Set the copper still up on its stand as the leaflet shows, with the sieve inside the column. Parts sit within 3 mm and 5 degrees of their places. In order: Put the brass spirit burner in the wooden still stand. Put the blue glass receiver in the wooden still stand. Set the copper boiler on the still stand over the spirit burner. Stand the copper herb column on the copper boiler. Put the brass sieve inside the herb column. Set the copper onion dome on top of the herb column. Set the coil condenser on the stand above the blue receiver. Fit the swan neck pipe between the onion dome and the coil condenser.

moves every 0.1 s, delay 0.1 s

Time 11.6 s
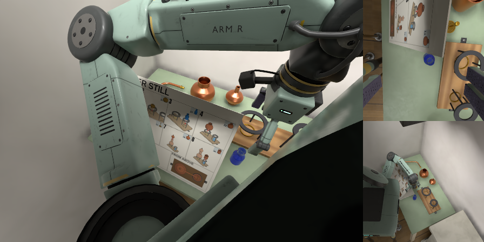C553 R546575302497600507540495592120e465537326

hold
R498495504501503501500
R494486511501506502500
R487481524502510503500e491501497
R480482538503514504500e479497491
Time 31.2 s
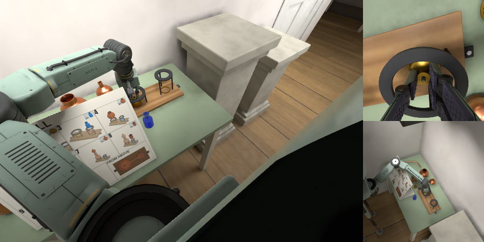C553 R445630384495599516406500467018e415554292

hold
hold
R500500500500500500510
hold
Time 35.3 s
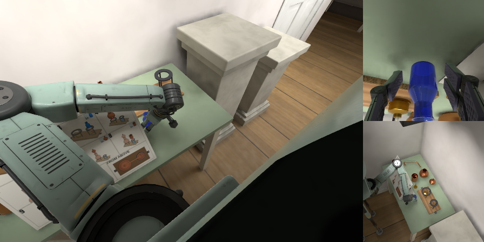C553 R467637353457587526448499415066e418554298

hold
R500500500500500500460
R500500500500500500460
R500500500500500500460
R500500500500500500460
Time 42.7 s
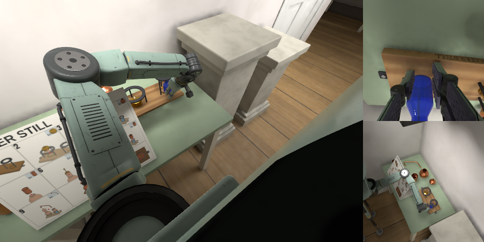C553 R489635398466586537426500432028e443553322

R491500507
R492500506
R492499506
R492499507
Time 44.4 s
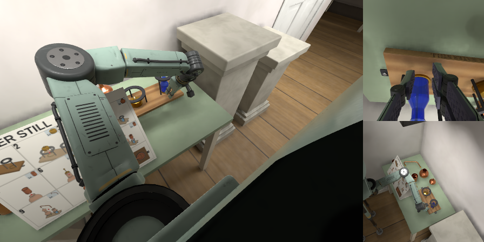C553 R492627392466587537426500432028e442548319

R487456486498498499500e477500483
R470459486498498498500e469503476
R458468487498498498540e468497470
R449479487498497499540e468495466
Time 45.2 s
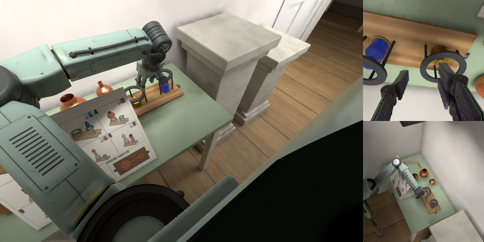C553 R458607382468589532430500428056e419546295

R445500491e480505468
R445500491499499499500e483505469
R444500491499498499500e485505470
R443500491499498499500e487505472
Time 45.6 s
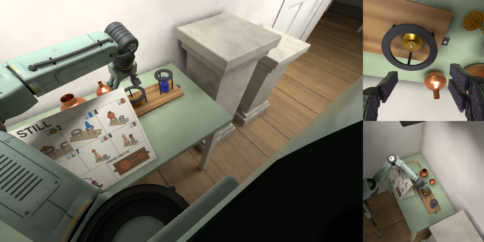C553 R435607379469590530432500427081e411549281

R445500491e489505474
R445500491499499500500e491506477
R445500491499498499500e493505480
R443500491499498499500
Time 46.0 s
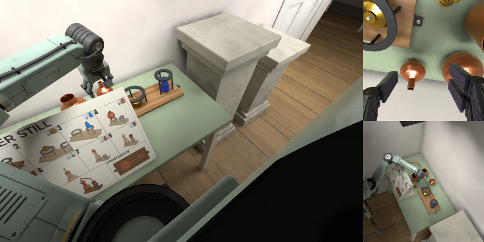C553 R411607375470591528433500426081e406551271

R443500491499498499500
R444500491e495508487
R447500491499499500500e497504491
R455499492499499500500
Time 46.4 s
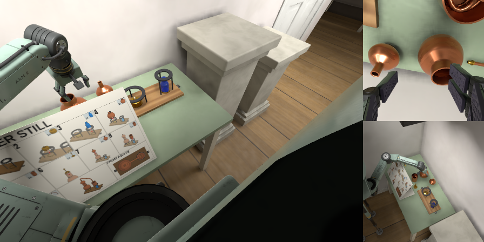C553 R388607371471592526434500425081e404554265

R468500495
R484500498
hold
R500499500
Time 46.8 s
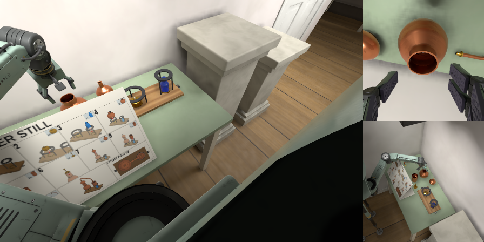C553 R379607370471592525435500424081e404556265

R500500500500499500500
hold
hold
R501509501
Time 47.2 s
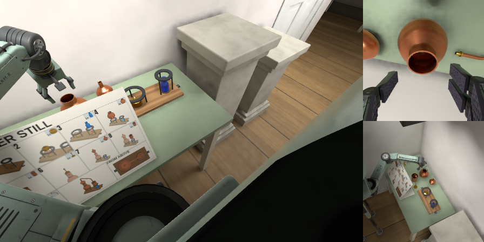C553 R379607370471592525435500424081e404556265

R500518501
R500522501500501500500e498509499
R500519501e499506499
R500515500
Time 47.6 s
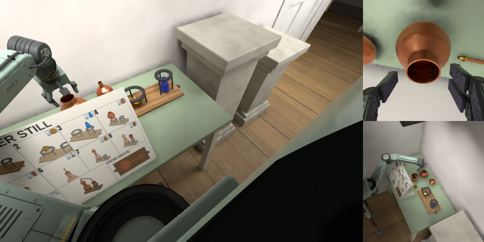C553 R379615370471592525435500424081e403559265

R500512500
R500507500
hold
hold
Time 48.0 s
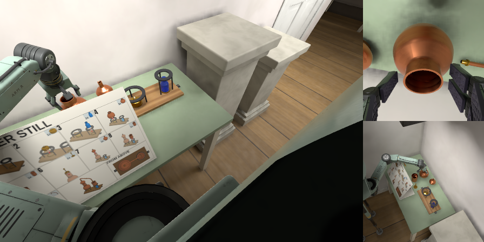C553 R379618371471592525435500424081e403561265

R500500500501500501460
R500500500501500500460
R500500500500500500460
R500500500500500500460
R500500500500500500460
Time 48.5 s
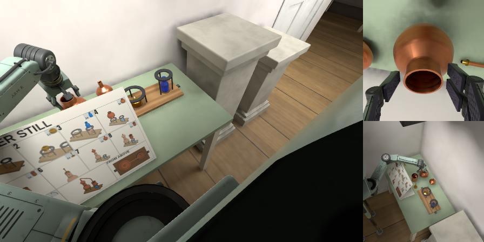C553 R379618371470592526435500424070e403561265

R500500500500500500460
R500500500500500500490
R500500500500500500490
R500500500500500500490
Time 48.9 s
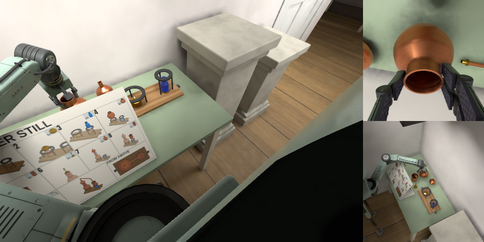C553 R379618371470592526435500424056e403561265

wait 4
R503491501
R508482502500501500500
R521476505500503500500
R535475507500505500500e504483505
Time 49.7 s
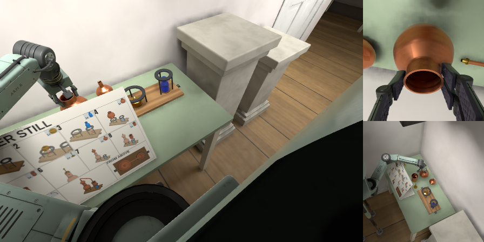C553 R381614371471592526434500425056e403558265

R546475510500507500500e505482507
R550475511500508500500e506483510
R551475511500508500500e506486511
R550475511500508500500e507485513
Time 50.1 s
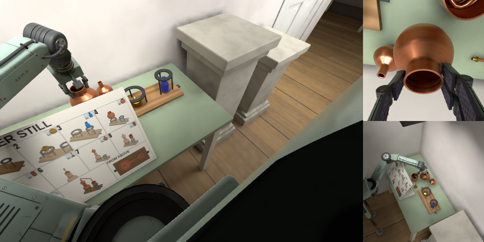C553 R400604375473592529427500432056e406551268

R550476511500508500500e508486515
R549476511500508500500e509486516
R550477511500508500500e510487517
R550479511500508500500e511487519
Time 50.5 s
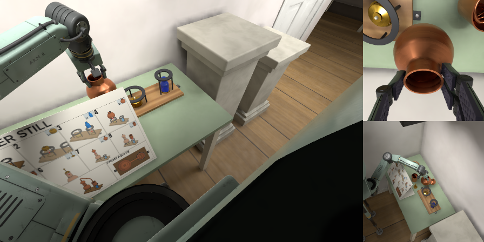C553 R421594379477592531419500441056e410545275

R550485511500509499500e510492520
R549490511501509499500e507503521
R537502508500508500500e503515520
R522511504500506500500
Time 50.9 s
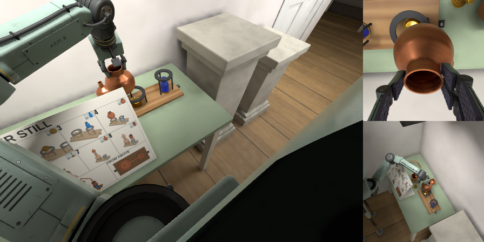C553 R442589384481592534413500451056e413546284

R510510502500504500500
hold
hold
hold
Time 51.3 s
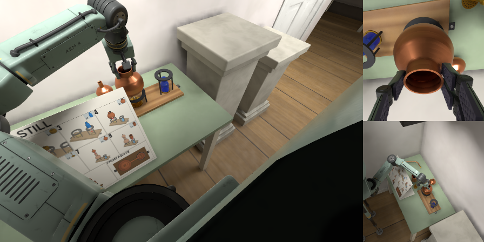C553 R446592385482592535411500455056e413548285

R499507499500500499500
R500514499
R500515499
R500511500
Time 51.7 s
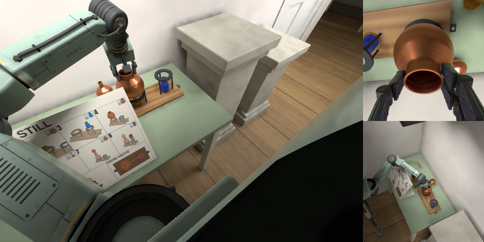C553 R446597384483592535411501455056e412551285

R500508500
R500507500
hold
R500501499
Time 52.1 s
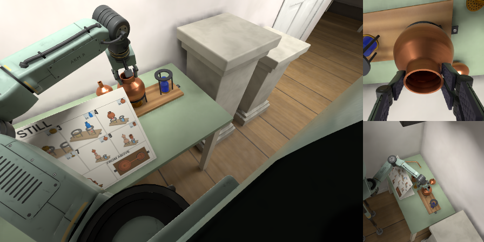C553 R446600384483592535411500455056e411553285

hold
hold
R500501500500500500520
hold
hold
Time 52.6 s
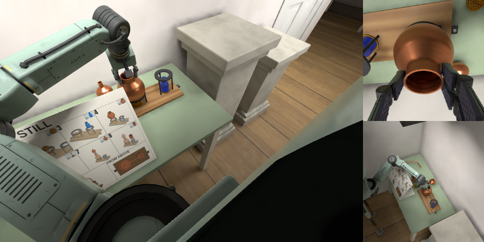C553 R446600384483592535410500455058e411553285

hold
R500500500
hold
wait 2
R503492492
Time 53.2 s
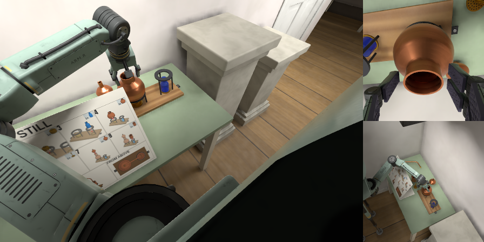C553 R446600384483592535410500455076e411553285

R507482485e499488490
R507469483e501482489
R505460484500499499495e503479490
R499455480499498499500e501480485
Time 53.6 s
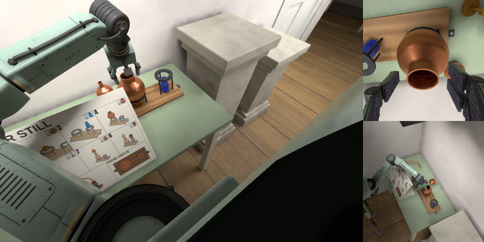C553 R448591379483592535411501455076e411546281

R493454473499498499500e500479479
R486461466499498500500
R479468460499497500500
R475478456499497500500
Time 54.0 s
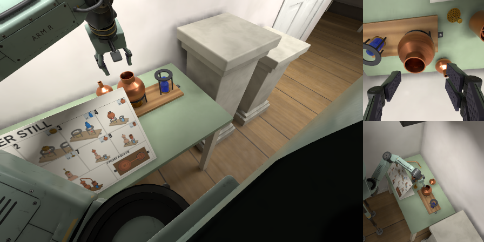C553 R444573367482592534412501452071e410540268

R472486454499498499500e491502453
R471493452499498499500
R470497452499498500500
R469500452498498500500
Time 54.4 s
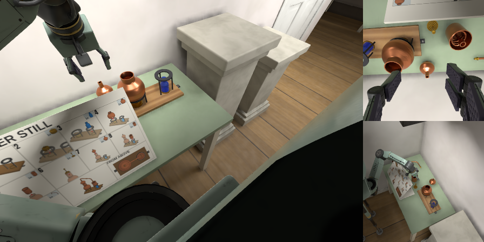C553 R432568347482593533414501450071e406543248

R469501452498498500500e499514450
R469502452499497499500e502516450
R468502451e509509446
R469502452499498500500e514504446
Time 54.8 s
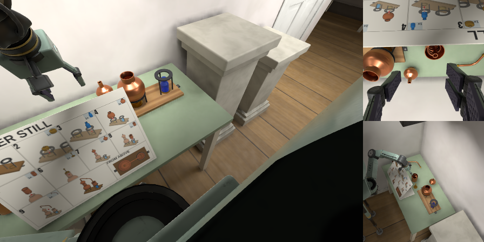C553 R421568330481593532415501447071e405548232

R470501453498498500500e515506450
R470501454499498500500e515511457
R470502453499498500500e521506455
R469502452499498500500e523506457
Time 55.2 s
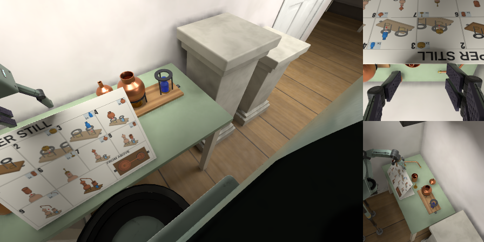C553 R406569307480593531417501445071e414553205

R470501453499498500500e520511464
R470502454499497499500e518514469
R469504453e525504467
R467507453499498500500e525503470
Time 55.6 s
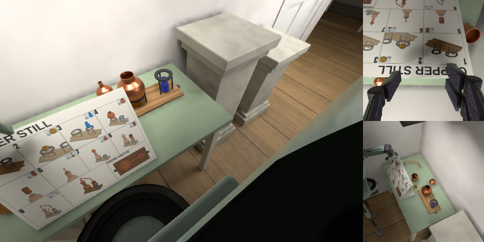C553 R395569290480593530418501443071e420557194

R467509455499497500500e520509476
R466516458499497500500e514517482
R466522461499497500500e511521485
R467528468e507521490
